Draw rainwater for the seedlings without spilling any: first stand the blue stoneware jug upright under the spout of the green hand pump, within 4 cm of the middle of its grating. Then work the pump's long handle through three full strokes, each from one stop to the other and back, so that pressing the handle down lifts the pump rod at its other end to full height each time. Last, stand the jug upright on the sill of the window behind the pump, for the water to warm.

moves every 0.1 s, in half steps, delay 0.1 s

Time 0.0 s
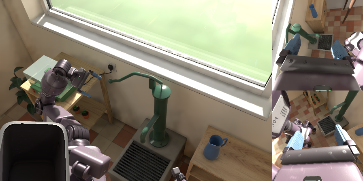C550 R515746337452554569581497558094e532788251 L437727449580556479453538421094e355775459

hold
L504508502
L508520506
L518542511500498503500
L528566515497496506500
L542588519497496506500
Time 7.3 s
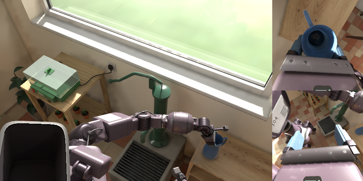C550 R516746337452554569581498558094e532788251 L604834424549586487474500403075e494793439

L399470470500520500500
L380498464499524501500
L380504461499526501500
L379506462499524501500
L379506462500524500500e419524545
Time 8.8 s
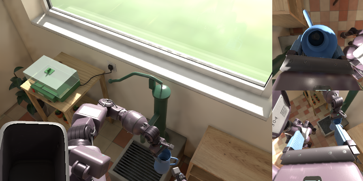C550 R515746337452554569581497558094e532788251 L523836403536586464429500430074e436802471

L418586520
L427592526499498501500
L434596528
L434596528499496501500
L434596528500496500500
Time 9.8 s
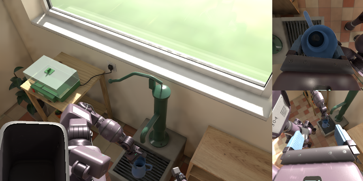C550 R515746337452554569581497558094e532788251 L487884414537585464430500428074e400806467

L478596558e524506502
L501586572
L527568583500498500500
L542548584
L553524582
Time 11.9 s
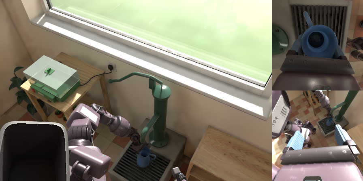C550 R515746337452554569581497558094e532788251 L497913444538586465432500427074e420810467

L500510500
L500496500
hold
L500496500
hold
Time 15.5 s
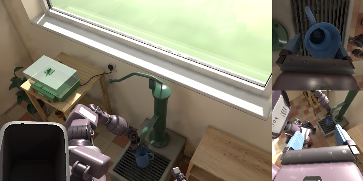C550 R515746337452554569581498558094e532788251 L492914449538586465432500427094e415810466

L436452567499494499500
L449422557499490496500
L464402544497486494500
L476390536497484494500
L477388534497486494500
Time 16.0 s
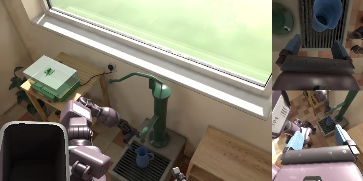C550 R515746337452554569581497558094e532788251 L478900464542585467437501423094e401796473

L473390536497486494500
L469392540497488494500
L464396544499488496500
L458400549502490496500
L454404553502492496500
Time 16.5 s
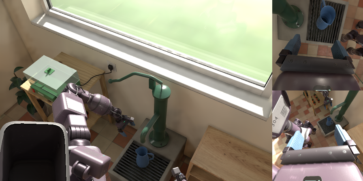C550 R515746337452554569581498558094e532788251 L470873474549582471446503416094e389771479

L449408557502494496500
L445414561502494496500
L441420562503496497500
L436426567504498499469
L432430571504500499500
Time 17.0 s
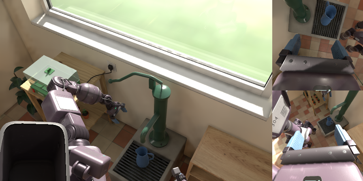C550 R515746337452554569581498558094e532788251 L457851488553581476451506413094e374753476

L429434573506500500500
L429436576507500499500
L431438579508498500500
L435438584508498500500
L444438590508496500500
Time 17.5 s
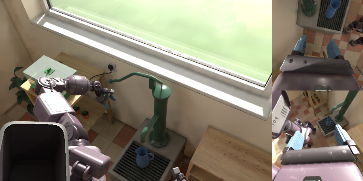C550 R515746337452554569581498558094e532788251 L440834506553582481451511414063e361747468

L455436593511494500500
L472438599514490501500
L494440603517488501500
L520448601518484499500e539486524
L543460591518482499500e550484531
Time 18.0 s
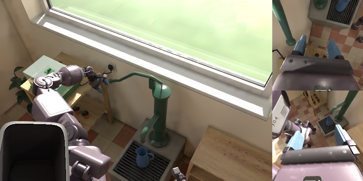C550 R515746337452554569581497558094e532788251 L430818529554584493456520412063e361744468

L549472569516484499500e547486528
L543484544511488500500
L524496524507492499500
hold
hold
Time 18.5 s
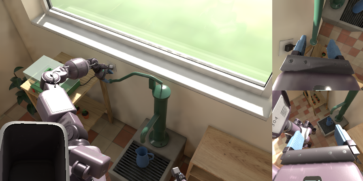C550 R515746337452554569581497558094e532788251 L439811545554584508466530411063e370741473

hold
hold
L504506502
L510514502
L518528505
L525540507
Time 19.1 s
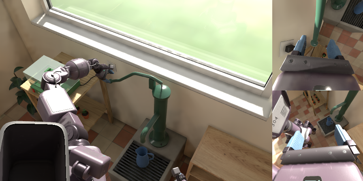C550 R515746337452554569581497558094e532788251 L440813545554584509467531411063e371742474

L532550508
L534552507
L534550507
L529546506
L524534505
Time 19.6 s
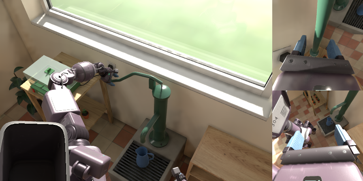C550 R515746337452554569581497558094e532788251 L448824547554584508467530411063e379749478

L514522503
L507510502
hold
hold
L500500500501500501460
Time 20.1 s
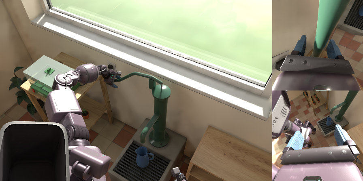C550 R515746337452554569581497558094e532788251 L451830547554584508467530411063e382753479

L500500500501500501460
L500500500500500500460
L499500499500500500460
L500500500500500500460
L500500500500500500469
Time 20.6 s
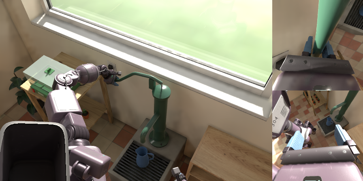C550 R515746337452554569581497558094e532788251 L451830547554584509467531411025e382753479

hold
hold
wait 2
L494490503503502503500
L487476509505502509500
L472448520512500516500
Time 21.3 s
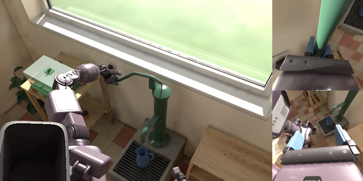C550 R516746338452554569581498558094e532788251 L451830548553584509467530410022e383753479

L459416529519502523500
L455396531520502528500e495412491
L459388529521502529500e485430487
L465382527521504529500e475454485
L469356520521504529500e463468480
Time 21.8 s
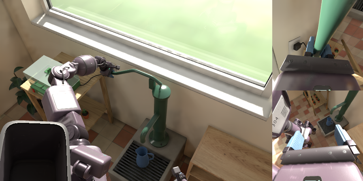C550 R516746338452554569581498558094e533788251 L442811553534592520461534414022e382737478

L477354516521504529500e471488489
L487358509523504528500e478502493
L497366506523504528500e490510498
L504364502523504528500e500514503
L513364496523504528500e510516508
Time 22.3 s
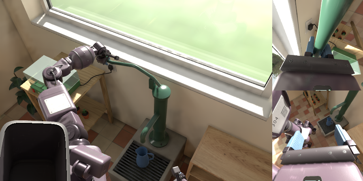C550 R515746338452554569581498558094e533788251 L436782557509593536451535420022e375734475

L520368492521504526500e521504511
L527374488520504525500e531496513
L530384486517504525500e536492513
L530408486513504518500e531490510
L529432487508504512500e525484507
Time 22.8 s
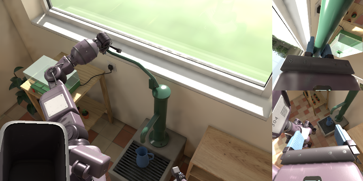C550 R515746338452554569581498558094e533788251 L437756556488586550443535426022e379736477

L523458490504504504500e518488505
Le510492502
hold
hold
hold
L517472492501504501500
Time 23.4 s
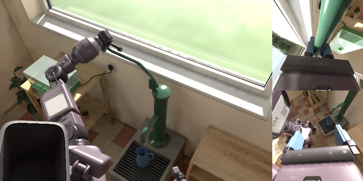C550 R515746338452554569581497558094e533788251 L437753556485584552442535426022e381734477

L515468492
L512480495501504499500
L509498498497504494500
L501534501491504484500
L496576504483504475500
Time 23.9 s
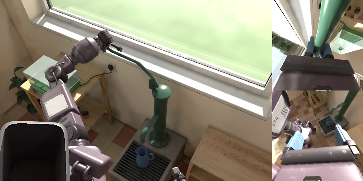C550 R515746337452554569581497558094e533788251 L437752556487585552442535427022e381734477

L491616508479502471500
L494630505476500468500
L501634501476500468500
L507636496477500469500
L515636492477500469500
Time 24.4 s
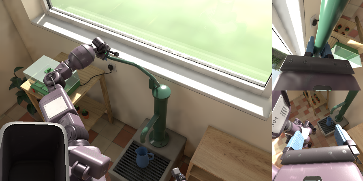C550 R515746337452554569581498558094e532789251 L436777557511592537450537422022e375745476

L520634487477498469500
L529630481477498469500
L536630478477498469500
L544626474479498471500
L550622468479498471500
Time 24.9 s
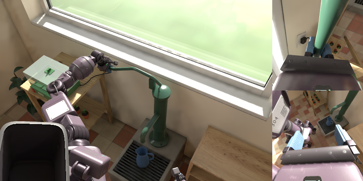C550 R515746337452554569581497558094e532788251 L441806554536591521460535415022e374762475

L555614466480498472500
L557604464481500474500
L548580470485500481500
L536554478489500488500
L517520489499498499500
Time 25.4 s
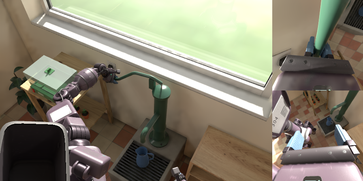C550 R515746337452554569581497558094e533788251 L450828548556583508467531411022e378781472

L501490501504498507500
L481454515511500517500e488460508
L463418525517500525500
L452386533523500531500
L455376531523502531500
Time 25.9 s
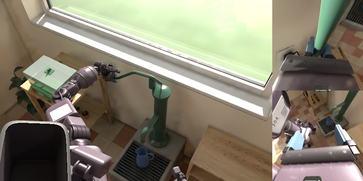C550 R515746338452554569581497558094e533788251 L447822550546588513465532412022e376777473

L462372527521502532500
L466370523521502532500
L474366519523502531500e501420510
L481366515523502531500e508430509
L487362509523502531500e512432508
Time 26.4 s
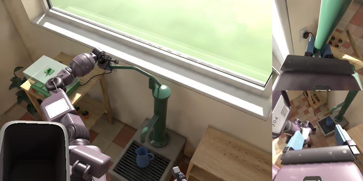C550 R515746338452554569581497558094e532788251 L438795556521593529456536418022e373755475

L494360505523502531500e513430505
L503360500523502531500e520432507
L509360495523504531500e527436508
L516370491519504529500e531446507
L519378488517504528500e534456507
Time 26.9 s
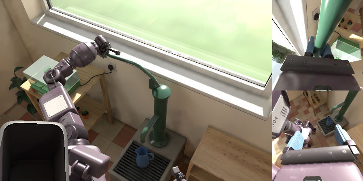C550 R515746338452554569581498558094e532788251 L436765557496589545446536424022e376740476

L519402488515504522500e529466506
L516432491509504513500e520478504
L509472495503504503500e506492500
L504498499499504496500e496504498
L498536504491504487500e490518498
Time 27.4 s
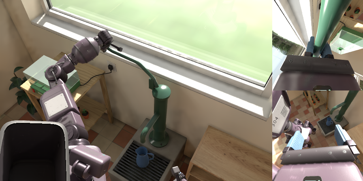C550 R515746338452554569581497558094e533788251 L438752555486584552442535427022e380733477

L493576507484504477500e478534496
L490616509477502469500e473548495
L493632507476500468500e472556493
L499638501476500468500e476562495
L506636497476500468500e483566496
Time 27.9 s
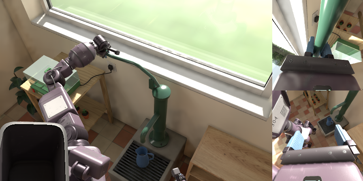C550 R515747337452554569581498558094e532789251 L436771557505591541448537423022e376741476

L513634493477500469500e493572498
L519634488477500469500e494574497
L528634483477500469500e497574494
L535628479479500468500
L542630475477498469500
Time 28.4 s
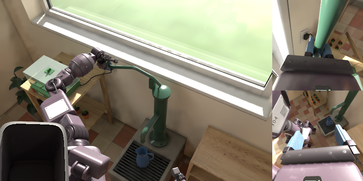C550 R515746337452554569581497558094e532788251 L439800555531592524458536417022e373757475

L548624470479498471500
L554614467480498472500
L555604466481500474500
L548582470484500479500
L536558478489500488500
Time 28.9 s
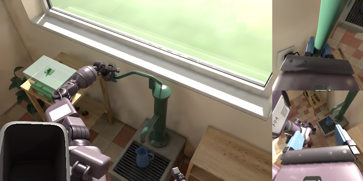C550 R515746337452554569581497558094e533788251 L449825549554584510467532411022e377777473

L525532486
L515518492497500500500
L513514493
hold
hold
L506502497501500504500
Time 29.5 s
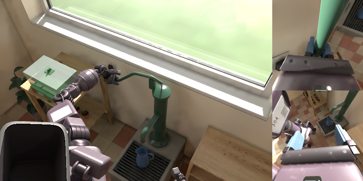C550 R515746337452554569581497558094e533788251 L451829547557582507468530410022e379782472

L496486504505500509500
L479456516511500517500
L462420527517500525500e481430512
L452388533523500531500e479410516
L453378532524500532500
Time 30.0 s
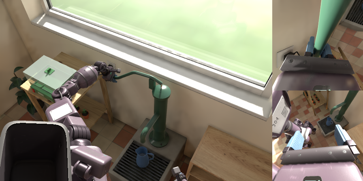C550 R515746337452554569581497558094e533788251 L447822550547588513465532412022e376775473

L461374528524502532500
L465372524521502532500
L472368520521502532500
L478364515521502532500
L487364509523502531500
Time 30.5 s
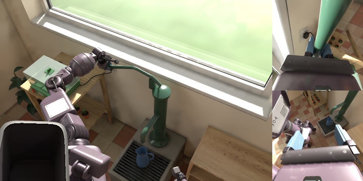C550 R515746338452554569581497558094e532788251 L438794556521593529456536418022e373754475

L494364505523502531500
L500364500523502531500
L507362496520504531500
L515366492520504531500
L519376488519504526500e535466509
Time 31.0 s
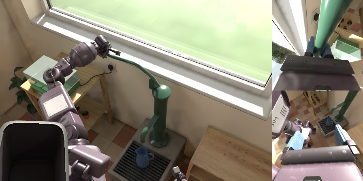C550 R515746338452554569581498558094e532788251 L436765557496589545446536424022e376737476

L519404488515504519500e529488508
L515434492509504513500e521506508
L507470496503504503500
L504498502497504494500
L498538504489504485500
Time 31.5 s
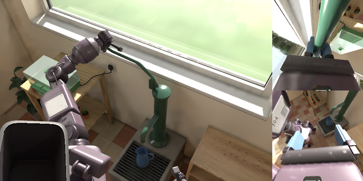C550 R515746337452554569581497558094e533788251 L438752555486584552442535427022e381735478

L491578508483504475500
L488618511477502469500
L491634508476500468500e469554490
L500640503476500468500e478554493
L506640497477500469500e485560495
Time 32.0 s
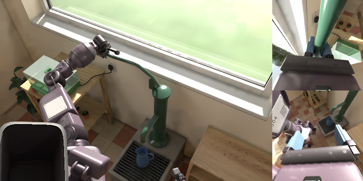C550 R515746337452554569581498558094e532788251 L436771557506591540448537423022e376743477

L513638493477500469500e492572497
L520636490477498469500e496578496
L529632484477500469500e500572494
L535632479477498469500e505576493
L544630474477498469500e509584492
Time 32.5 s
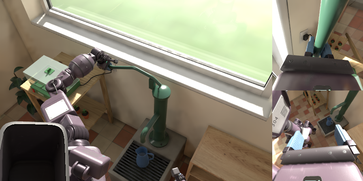C550 R515746337452554569581497558094e533788251 L440801555532592523458536416022e374759475

L551626470479498471500e516590488
L554618467479498471500e523592487
L558606466481500474500e527584488
L549584471484500479500e526566490
L539560478489500488500e519546491
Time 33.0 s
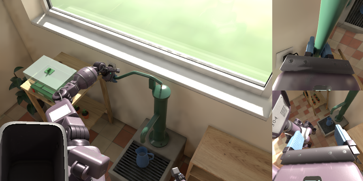C550 R515746337452554569581497558094e532788251 L450826548555583509467531411022e377779472

L520526490
L510512496500500503500
L504504499500500506500
L501498501503500506500
hold
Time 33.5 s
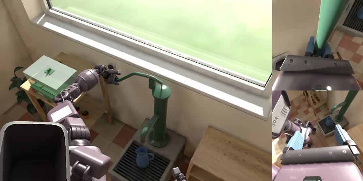C550 R516746337452554569581498558094e532788251 L452829547556582507468530410022e379783472

hold
hold
hold
L496484498500500500500
hold
hold
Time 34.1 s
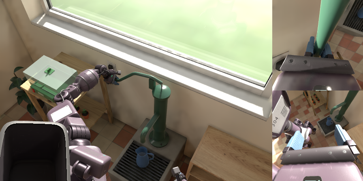C550 R516746338452554569581498558094e533788251 L451829547556582507468530410022e378783472

hold
L494480497
hold
hold
hold
L497496497500500500540
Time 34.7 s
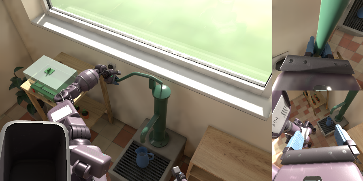C550 R516746338452554569581497558094e533788251 L451829547556583507468530410022e378782472

L497496497500500500540
L497496497500500500540
L497496497500500500540
L497496497500500500540
L499500499500500500526
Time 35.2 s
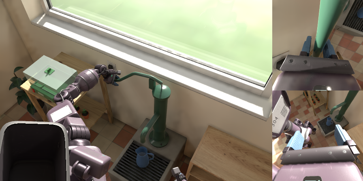C550 R515746337452554569581497558094e532788251 L451828547556582507467530410044e378782472

hold
hold
hold
L497498503501500501500
L490490504501500504500
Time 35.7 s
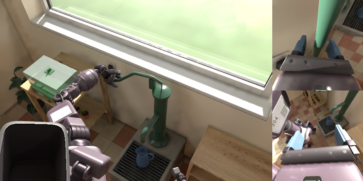C550 R515746337452554569581497558094e532788251 L451828547556583507467530410063e378782472

L472462499
L452436492500498500531
L433428480
L424446467497500497500
L427494444493500493500
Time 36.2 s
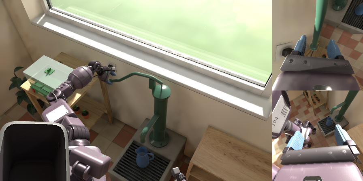C550 R515746337452554569581497558094e533788251 L440817545555583509468530410068e370776469

L439538428491498490500e431538433
L459570413489498488500e441558427
L477578413489498488500
L491582410489498488500
L498582412489498488500
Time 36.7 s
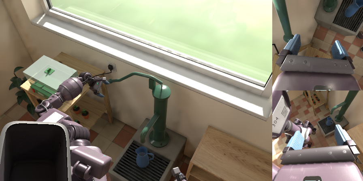C550 R516746337452554569581498558094e533788251 L429828526562579504472526408094e354784454

L505584411488498490500
L511584414488498490500
L514584414489498488500
L515584416489496488500e497562432
L515582416489496488500
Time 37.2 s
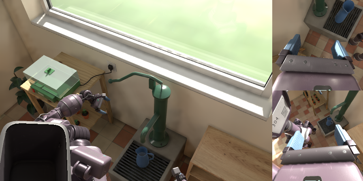C550 R515746337452554569581497558094e533788251 L431849504569572498476520405094e349797438

L518582416488498487500
L516584417489498488500
L519584417489498488500
L521584416489498488500
L525582418489498488500
